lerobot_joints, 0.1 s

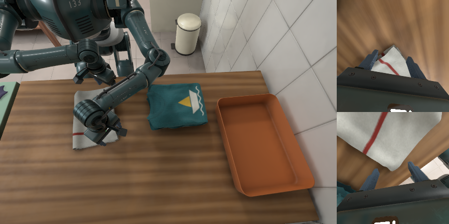R joints 92 -6 -89 93 -88 91 -48, 326 123 42, 0 -1 -100, -54 -84 0, 80. L joints 80 26 -70 74 77 -103 -84, 554 156 42, -1 0 -100, 78 -63 -1, 79. Torso joints 259. Base. Camera 751 349 665, -41 6 -91, 7 100 3
{"right_j1.pos": 92.0, "right_j2.pos": -6.4, "right_j3.pos": -88.9, "right_j4.pos": 93.1, "right_j5.pos": -88.0, "right_j6.pos": 91.1, "right_j7.pos": -47.6, "right_grip.pos": 73, "left_j1.pos": 80.1, "left_j2.pos": 26.3, "left_j3.pos": -70.3, "left_j4.pos": 74.0, "left_j5.pos": 77.3, "left_j6.pos": -102.5, "left_j7.pos": -83.9, "left_grip.pos": 72, "t1.pos": 259.3, "forward.pos": 0.0, "left.pos": 0.0, "turn_left.pos": 0.0}

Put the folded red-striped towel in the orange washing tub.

{"right_j1.pos": 90.9, "right_j2.pos": -6.4, "right_j3.pos": -90.2, "right_j4.pos": 93.2, "right_j5.pos": -89.1, "right_j6.pos": 90.0, "right_j7.pos": -45.9, "right_grip.pos": 73, "left_j1.pos": 79.0, "left_j2.pos": 26.2, "left_j3.pos": -70.5, "left_j4.pos": 73.8, "left_j5.pos": 76.5, "left_j6.pos": -101.4, "left_j7.pos": -82.7, "left_grip.pos": 72, "t1.pos": 259.3, "forward.pos": 0.0, "left.pos": 0.0, "turn_left.pos": 0.0}
